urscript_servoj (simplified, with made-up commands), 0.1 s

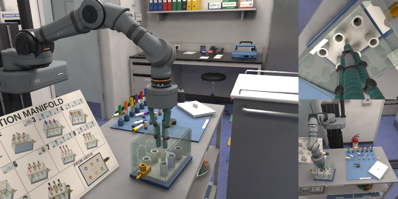R joints 20 -22 63 65 -16 60 -9, 687 -33 99, 1 0 -100, -9 -100 0, 13. Torso joints 897. Base. Camera 965 -757 509, -39 87 -31, 92 40 -3
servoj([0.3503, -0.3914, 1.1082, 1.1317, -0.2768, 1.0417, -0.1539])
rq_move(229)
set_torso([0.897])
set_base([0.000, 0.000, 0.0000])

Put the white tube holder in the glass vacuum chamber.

servoj([0.3502, -0.3916, 1.1102, 1.1316, -0.2761, 1.0394, -0.1529])
rq_move(203)
set_base([0.000, 0.000, -0.0001])
